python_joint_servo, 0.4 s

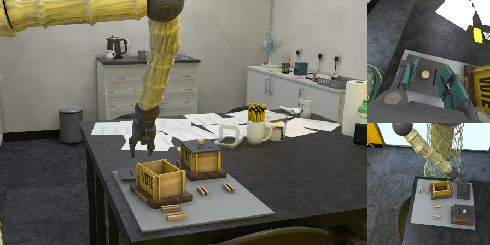R joints 100 27 38 104 -122 -5 -147, 714 -11 121, 21 58 -79, 94 -35 0, 53. Torso joints 815. Camera -103 -1468 635, 56 80 -24, 82 -57 1
arm.servo_j([1.740, 0.472, 0.658, 1.811, -2.130, -0.079, -2.571])
arm.gripper.move(0.053)
torso.move(0.815)

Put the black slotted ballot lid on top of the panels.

arm.servo_j([1.672, 0.495, 0.716, 1.789, -2.161, -0.120, -2.582])
torso.move(0.810)
